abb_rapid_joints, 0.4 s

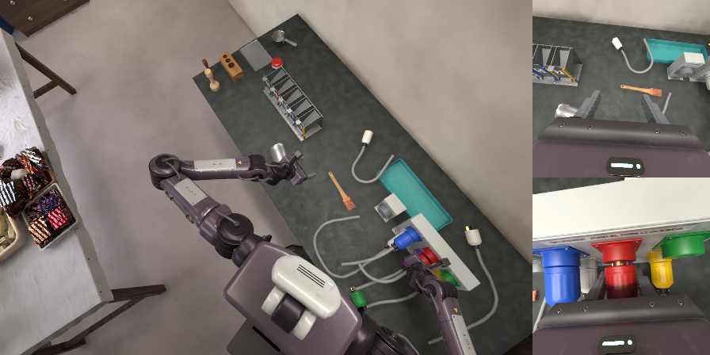R joints 12 72 -47 119 -42 -48 126, 409 -311 152, 42 -12 -90, -35 -94 -4, 49. L joints 57 89 -85 134 -24 -28 92, 443 244 279, 63 -23 -75, -34 -94 0, 74. Torso joints 899. Base. Camera 124 14 1393, 16 29 -94, 61 -78 -13
T_ROB_R: MoveAbsJ [12.1,72.0,-46.6,118.9,-41.7,-48.3,125.6], vmax, fine, tool0;
T_ROB_R: g_MoveTo 48.7;
T_ROB_L: MoveAbsJ [57.3,89.0,-85.4,133.7,-24.4,-28.3,91.9], vmax, fine, tool0;
T_ROB_L: g_MoveTo 73.8;
Set_torso [899.2];
Set_base [0.0,0.0,0.0];

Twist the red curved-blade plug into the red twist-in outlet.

T_ROB_R: MoveAbsJ [13.9,70.7,-45.3,116.1,-43.5,-47.0,125.2], vmax, fine, tool0;
T_ROB_R: g_MoveTo 38.8;
T_ROB_L: MoveAbsJ [57.4,88.4,-85.2,133.1,-24.9,-28.3,92.2], vmax, fine, tool0;
Set_base [-0.2,0.1,0.0];
